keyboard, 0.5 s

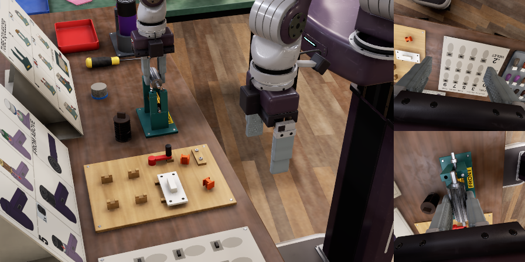R -107 643 1155, 0 100 0, 96 0 28, 27. L 113 517 697, 0 100 0, 29 0 -96, 94. Base. Camera 767, 0 57 82, 100 0 0

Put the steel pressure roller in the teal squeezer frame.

R> a1 f9 x27
